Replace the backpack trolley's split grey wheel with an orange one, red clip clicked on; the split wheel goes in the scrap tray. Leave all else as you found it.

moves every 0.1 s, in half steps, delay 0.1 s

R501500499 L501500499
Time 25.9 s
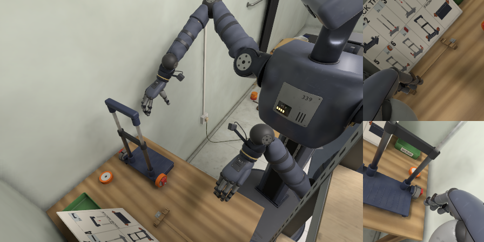C543 R461645430500600500421500438096t515488623i521606624m504606625r487607622l472604602e529555493 L533663341500600500579500562096t515512623i521394624m504394625r487393622l472396602e606671334

R501500499 Lm500502500
Li498500500m500519499r500511501l500502501
Li496500500m500544485r500542494l502524507
Li495500500m502554462r502563467l506554496
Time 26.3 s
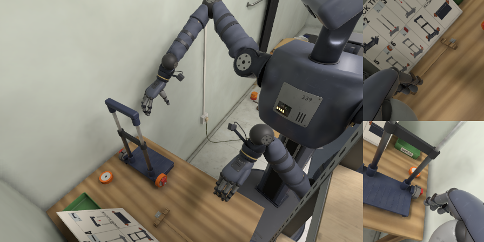C543 R461645430500600500421500438096t515488623i521606624m504606625r487607622l472604602e529555493 L533663341500600500579500562096t515512623i520394624m504407625r487402622l472398604e606670334

Lm502539457r503549448l507560468
Li498500500m502516470r502521458l505537455
Ll501510466
Lm500501494
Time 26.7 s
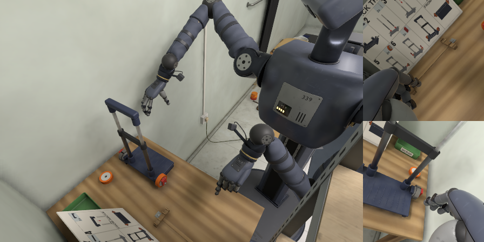C543 R461645430500600500421500438096t515488623i521606624m504606625r487607622l472604602e529555493 L533663341500600500579500562072t515512623i516395624m506456579r490460572l479463569e606670334

Lm500500496r500500498l500498495
Rm500498500 Lr500500498l500499497
Ri498500500m500481499r500489501l500498501 Lr500500498l501500498
Ri496500500m500456485r500458494l502476507 Lr500500498
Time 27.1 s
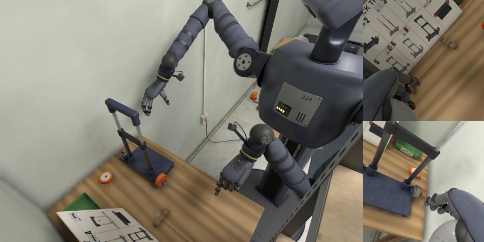C543 R461645430500600500421500438096t515488623i521606624m504604625r487606622l472604602e529555493 L533663341500600500579500562072t515512623i515394624m506456575r490460569l478461560e606670334

Ri495500500m502446462r502437467l506446496
Rm502461457r503451448l507440468
Ri498500500m502484470l505463455 Lr500499499
Rl501490466
